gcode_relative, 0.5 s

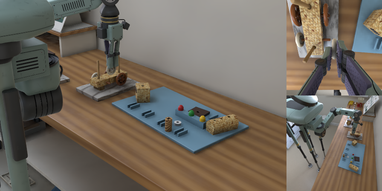R 612 217 133, 0 -1 -100, 8 -100 1, 9. Base. Camera -169 -967 632, 56 72 -41, 79 -62 1

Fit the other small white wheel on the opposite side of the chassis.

G91 G1 X1.4 Y-1.1 Z-17.0 A0.0 B0.0 C0.5 S8.1
